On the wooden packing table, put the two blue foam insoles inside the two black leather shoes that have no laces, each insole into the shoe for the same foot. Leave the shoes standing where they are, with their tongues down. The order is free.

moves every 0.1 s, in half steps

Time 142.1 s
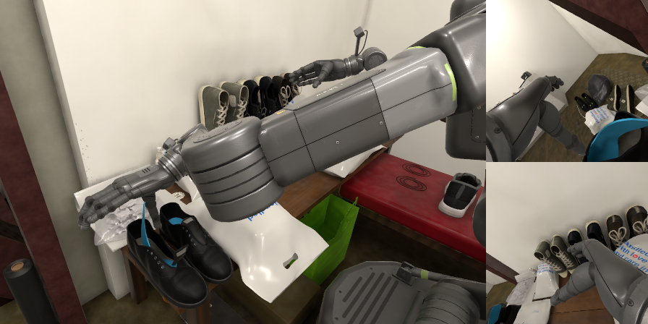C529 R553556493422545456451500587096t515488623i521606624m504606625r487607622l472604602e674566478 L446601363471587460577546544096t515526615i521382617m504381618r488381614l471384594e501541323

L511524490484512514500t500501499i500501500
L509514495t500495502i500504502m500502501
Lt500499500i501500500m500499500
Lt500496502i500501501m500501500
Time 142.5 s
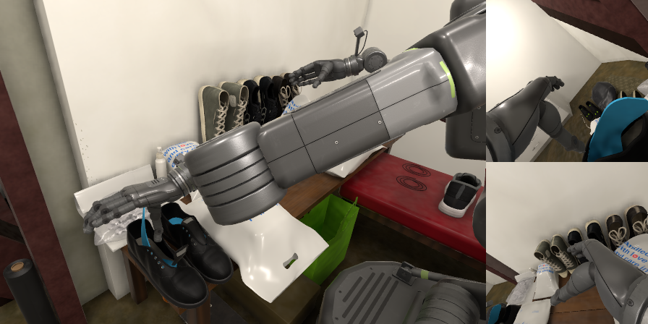C529 R553556493422545456451500587096t515488623i521606624m504606625r487607622l472604602e674566478 L447604362464582456577553536096t515523616i521384618m504382618r488381614l471384594e502543323

Lt500501500i500498499m500499500
hold
L502502498
L505508495
L509518491502498498500
L512524486503498496500
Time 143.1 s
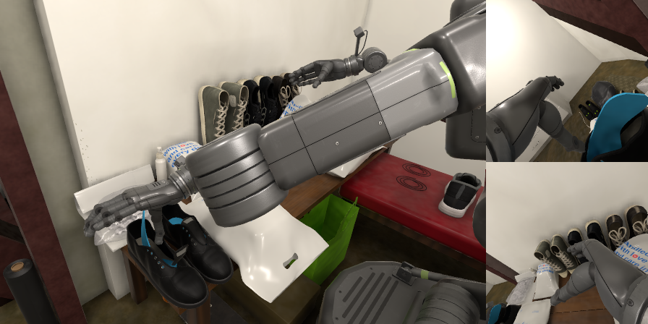C529 R553556493422545456451500587096t515488623i521606624m504606625r487607622l472604602e674566478 L447606361464582456577553536096t515524616i521383617m504382618r488381614l471384594e502544323

L510528487503498496500
L509528489
L507526493502500498500
L505524495502500498500
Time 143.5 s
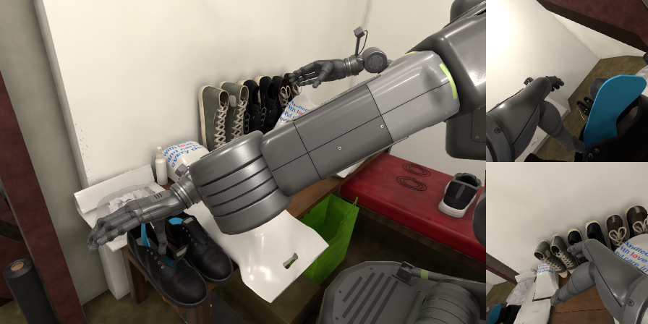C529 R553556493422545456451500587096t515488623i521606624m504606625r487607622l472604602e674566478 L449612359466584457578550538096t515524616i521383617m504382618r488381614l471384594e503546322

L503522496
L504520497
L504520497500500498500
L504520497
